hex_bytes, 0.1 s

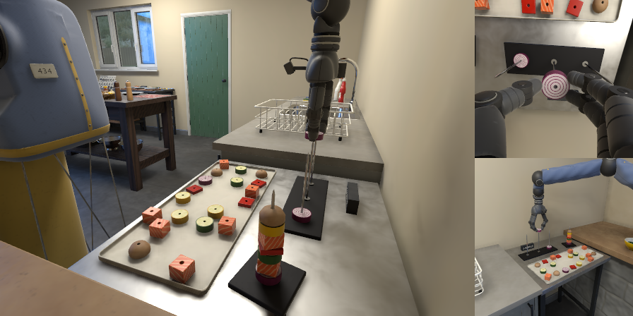R 190 136 590, -1 100 1, 37 0 93, 35, tips 0 -29 176, 15 28 178, -15 29 178. Camera 340, 0 34 94, 100 -1 0

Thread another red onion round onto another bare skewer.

7FE8048007FF7E27FBDDF800800800800800800800800800
